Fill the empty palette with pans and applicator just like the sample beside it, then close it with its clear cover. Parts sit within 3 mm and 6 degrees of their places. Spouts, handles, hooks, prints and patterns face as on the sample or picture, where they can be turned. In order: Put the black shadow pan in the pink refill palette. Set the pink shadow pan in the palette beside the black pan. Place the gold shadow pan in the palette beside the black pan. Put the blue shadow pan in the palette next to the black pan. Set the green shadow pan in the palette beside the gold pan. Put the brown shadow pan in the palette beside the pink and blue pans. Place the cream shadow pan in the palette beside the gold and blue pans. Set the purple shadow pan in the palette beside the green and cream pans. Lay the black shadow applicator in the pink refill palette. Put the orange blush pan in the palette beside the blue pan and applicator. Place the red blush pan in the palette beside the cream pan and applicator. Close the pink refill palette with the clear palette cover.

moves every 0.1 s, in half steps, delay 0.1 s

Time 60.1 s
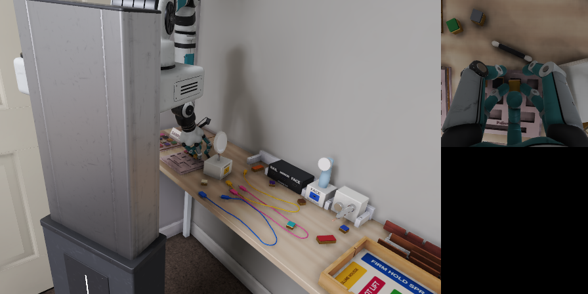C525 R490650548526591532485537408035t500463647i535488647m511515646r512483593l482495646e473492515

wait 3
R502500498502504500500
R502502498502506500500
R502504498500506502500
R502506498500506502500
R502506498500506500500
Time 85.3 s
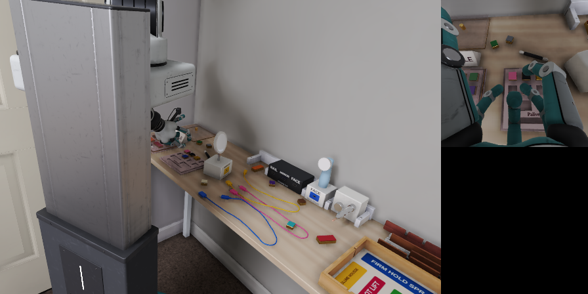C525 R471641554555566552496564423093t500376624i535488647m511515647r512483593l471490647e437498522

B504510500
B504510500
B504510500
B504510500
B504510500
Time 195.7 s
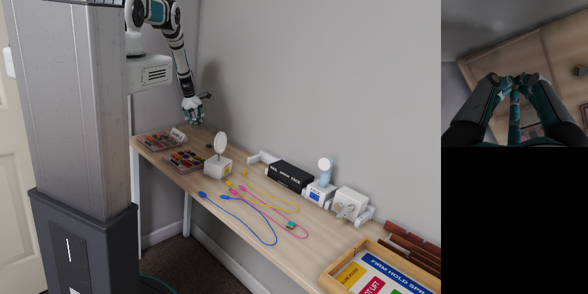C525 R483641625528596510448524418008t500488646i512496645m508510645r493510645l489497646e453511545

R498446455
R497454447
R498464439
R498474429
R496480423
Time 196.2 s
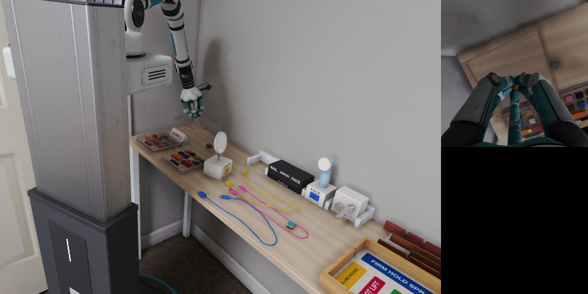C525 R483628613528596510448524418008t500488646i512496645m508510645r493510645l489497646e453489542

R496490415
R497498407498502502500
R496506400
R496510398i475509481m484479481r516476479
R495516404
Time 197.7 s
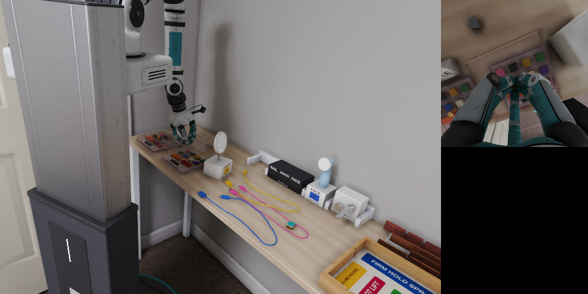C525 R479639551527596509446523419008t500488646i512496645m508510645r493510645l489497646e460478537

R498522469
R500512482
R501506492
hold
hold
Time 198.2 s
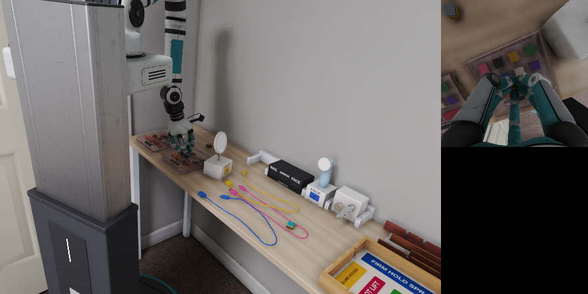C525 R478645544527596509446523419008t500488646i512496645m508510645r493510645l489497646e461483538

hold
hold
hold
R501498496
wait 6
R500502498499500504500t501520486i475509481m484479482r515475478l525508481
R502504498499502506500
R502506498499502506500
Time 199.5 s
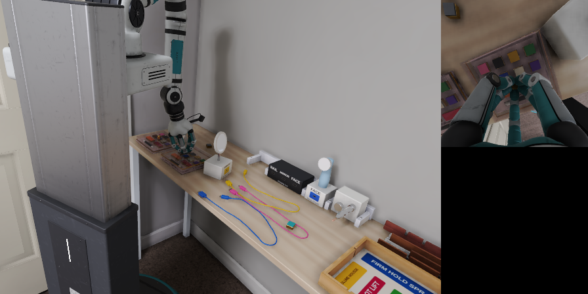C525 R478645544526596509446522419008t500488646i512496645m508510645r493510645l489497646e462483538

R502508500
R500510498500500502500
R500510498
R500510498
R500510498
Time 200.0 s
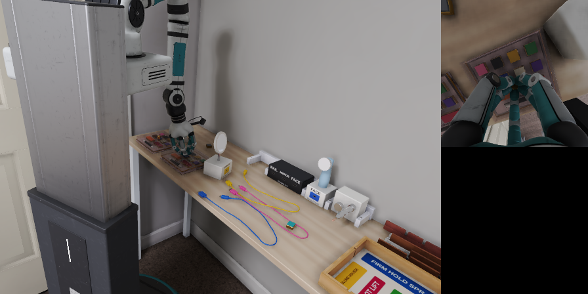C525 R478648544523597508444520419008t500488646i512497645m508510645r493510645l489497646e464485538

R501514496
R501518496
R500520498
R502522498i473509479m483477479r517477479l527509478
R502522498
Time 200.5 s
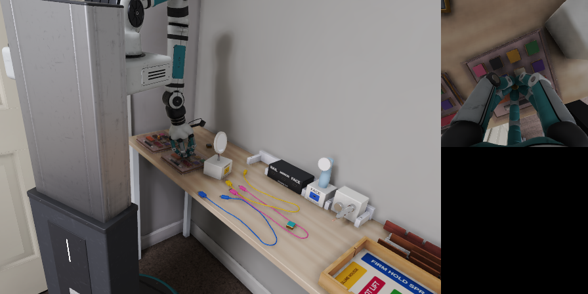C525 R478650544524597508444520419008t500488645i512496645m508510645r493509645l489496645e464488539

Rt500522485i471509477m482477477r517476478l528509477
R502514498m481476477r518476477l529510476
R502504498i470510476r518475477
R502498498
R502492498
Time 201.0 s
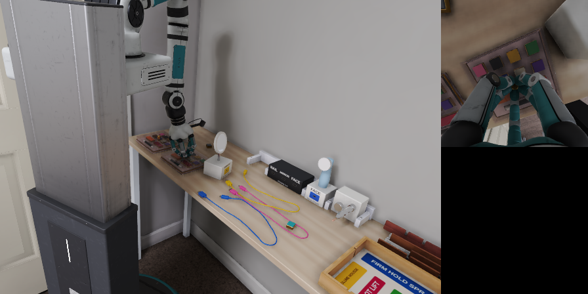C525 R478650544524597508444520419008t500488645i512496645m508510645r493510645l489496645e464487539

R500492498500500500500
R501494496
Ri471509477l530509476
hold
hold
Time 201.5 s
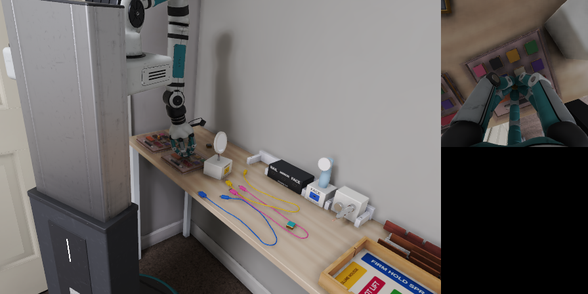C525 R478649544523597507444520419008t500488645i512496645m508510645r493510645l489497645e464487539

R500502498
R500508498
Rt500521486i472509478r517475477l529509477
hold
R501502496
R501500496m482477478r517476477
R500498498
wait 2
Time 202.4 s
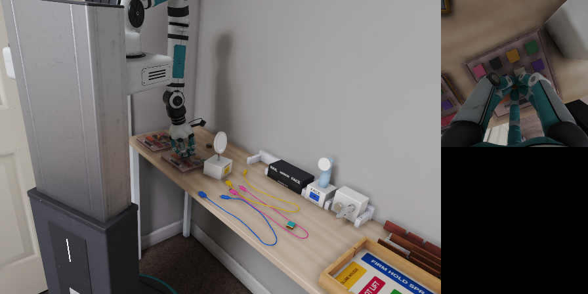C525 R478650544523597507444520419008t500488646i512496645m508510645r493510645l489497645e464487539

R501500496t500511494i485505491m490487490r509487490l516505490
Rt500499500i499500500m500499500r500499500l501500500
Ri501500500m500501500r500501500l499500500
Rm500501500
Rt500500499i500500499m500501499r500500499l500500499
Ri500500499r500501499l500500499
Rt500495499i504499499m503504499r497504499l495499499
Rt500490500i510497500m506509500r494509500l489497500
Rt500488500i512496500m507510501r492510501l486496500
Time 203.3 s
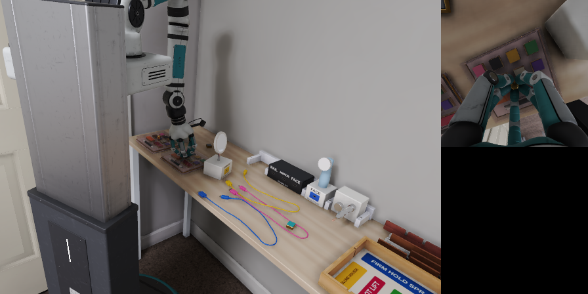C525 R478650544523597507444520419016t500483645i516495645m510513645r491513644l485495645e464487539

R500498498t500493501i508498501m504507501r493509502l491497501
Rm502503501r493508503
Rm500501501r494508504l500500501
R500496498i500500501r494508504
R501488496r494508504
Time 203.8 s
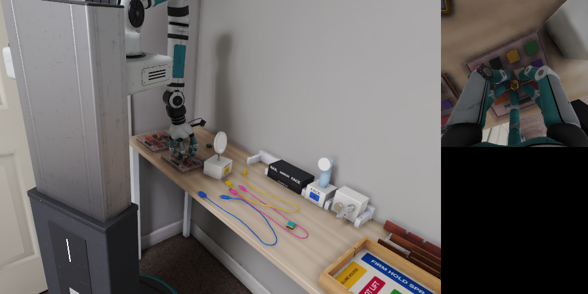C525 R478649544523597508444520419034t500474646i525492646m515521646r486519644l475492646e464487539

R499472496
R497452495
R496436497r502497499
R494426497r503495499
R495428495
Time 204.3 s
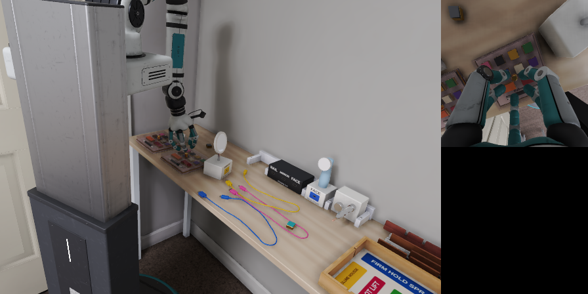C525 R478638544524597508444520419039t500474646i525492647m515521647r482525648l475492646e462477536

R495438495r502497499
R497458495
R498476498
hold
hold
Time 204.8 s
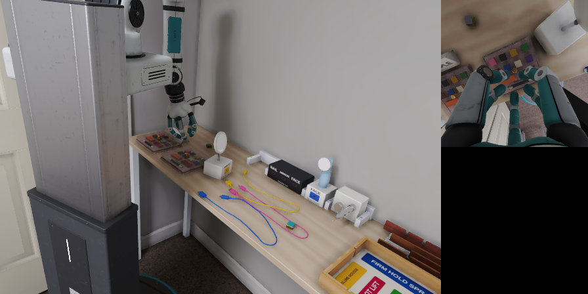C525 R476626543524597508444520419036t500474646i525492647m515521647r484521646l475492646e459464530

hold
R501498496
hold
hold
hold
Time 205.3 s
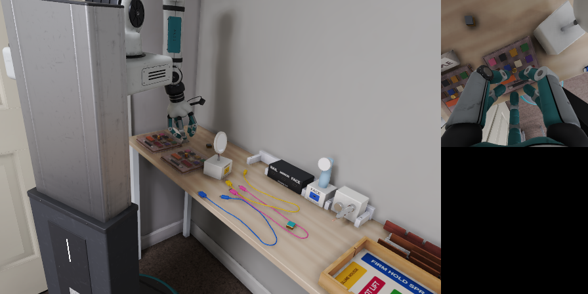C525 R476626543523597507444520419036t500474646i525492647m515521647r484521646l475492646e459464530

hold
hold
hold
hold
hold
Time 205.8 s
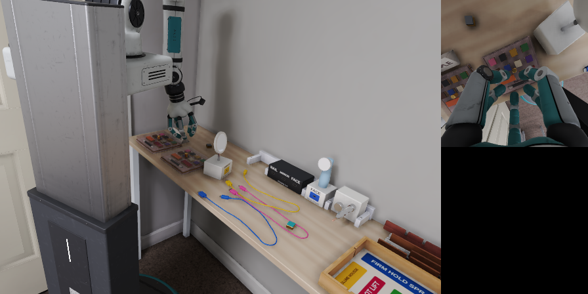C525 R476626543524597507444520419036t500474646i525492647m515521647r484521646l475492646e459464530

done
